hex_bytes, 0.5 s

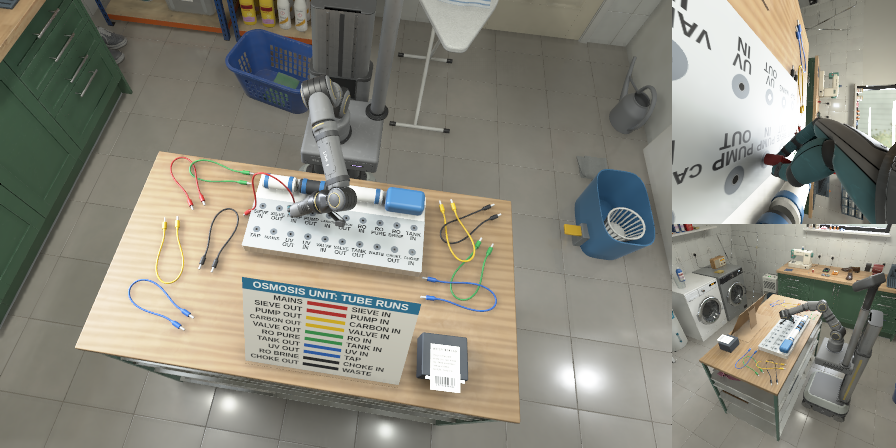R -101 1126 625, -22 79 57, -93 -1 -36, 0, tips 9 33 104, 13 50 106, 6 38 53. Base. Camera 1191, 2 89 45, 100 -2 0

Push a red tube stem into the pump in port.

83B7E980F800800800FFF800800800800800800800800800800800800
